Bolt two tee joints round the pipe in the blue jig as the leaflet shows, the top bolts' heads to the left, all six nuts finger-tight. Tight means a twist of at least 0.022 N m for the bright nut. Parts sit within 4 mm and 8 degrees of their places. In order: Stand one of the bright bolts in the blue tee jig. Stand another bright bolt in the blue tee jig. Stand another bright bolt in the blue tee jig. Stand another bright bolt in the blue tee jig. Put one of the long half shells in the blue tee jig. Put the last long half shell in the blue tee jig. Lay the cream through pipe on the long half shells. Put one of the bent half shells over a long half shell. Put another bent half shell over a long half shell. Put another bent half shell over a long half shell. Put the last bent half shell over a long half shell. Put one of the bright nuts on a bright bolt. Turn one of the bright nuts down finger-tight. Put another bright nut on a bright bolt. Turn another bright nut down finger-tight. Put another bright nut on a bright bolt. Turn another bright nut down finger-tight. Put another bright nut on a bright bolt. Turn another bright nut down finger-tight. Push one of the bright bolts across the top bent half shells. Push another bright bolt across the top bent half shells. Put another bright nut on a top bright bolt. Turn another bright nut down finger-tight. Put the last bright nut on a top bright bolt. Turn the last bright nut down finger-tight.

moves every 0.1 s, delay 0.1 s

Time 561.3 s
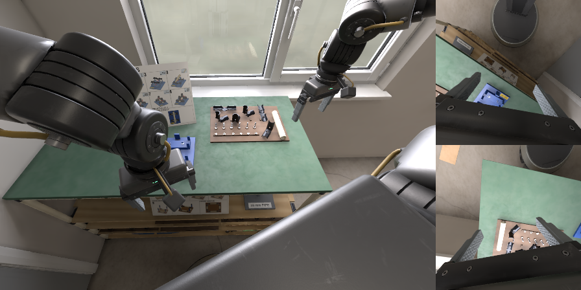C550 R581601366500600500409500458110e617505322 L473599292500600500409500458110e415511290

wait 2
R501500499
R502499499500500501500
R503499498500500502500
R504499497500500503500
R506500496500500503500e511503491
R506500496501500504500e512504490
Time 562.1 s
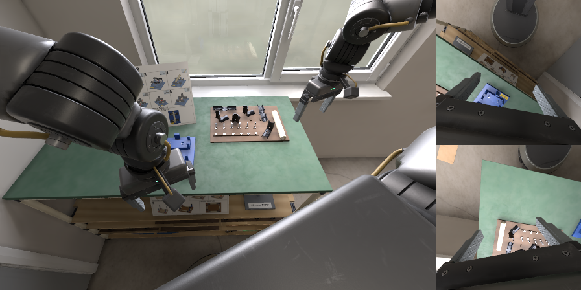C550 R582600365498600500409498458110e620506320 L473599292500600500409500458110e415511290

R506501495501500505500e514506488
R505501494500499506500
R505502493500499507500
R504503492500499508500e519514486
R502505491500498509500e520516485
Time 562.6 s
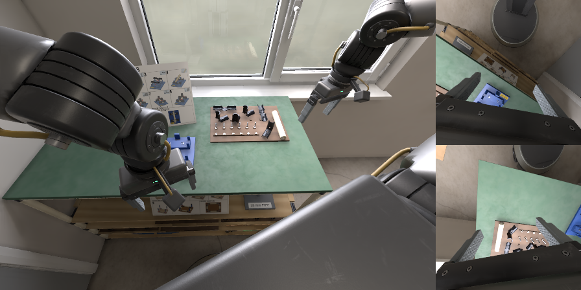C550 R585601362488599501410490457110e627510314 L473599292500600500409500458110e415511290

R499505491501497509500e519518486
R495507491501496510500e519521486
R492508491501495511500e519526487
R488509490501494512500e518530489
R483509491501493513500e516532492
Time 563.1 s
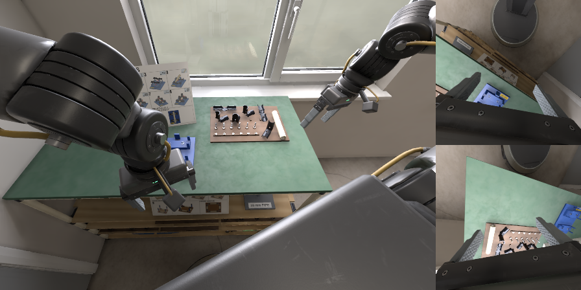C550 R584604358471596501416475452110e637520307 L473599292500600500409500458110e415511290

R478509491501491514500e514535495
R473509491502490514500e510536498
R469508492503488514500e508537501
R466507492503487514500e502536506
R463505491503486513500e499535510
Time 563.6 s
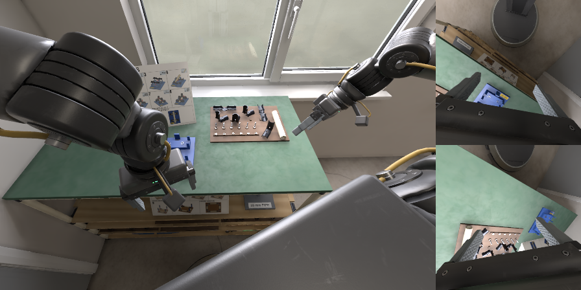C550 R572608354450587498432459439110e643538305 L473599292500600500409500458110e415511290

R461504491503486512500e496534514
R460503491503485511500
R459502490504483510500
R459500489505482508500e485525524 Le499500500
R460497489505482507500e483517527
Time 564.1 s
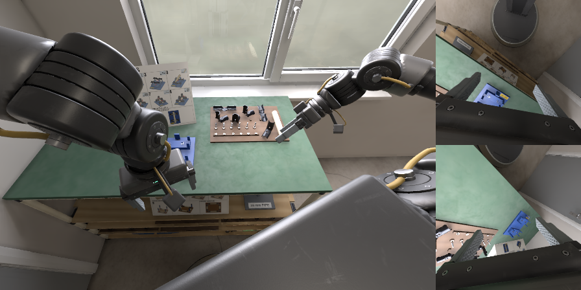C550 R555611350436576488457452424110e641555312 L473599292500600500409500458110e415511290

R460494490506481506500e479511529
R461493488507480505500e476508532
R463492488508479503500e473503532
R466491488509479502500e472497532
R469490489510479501500e471491531
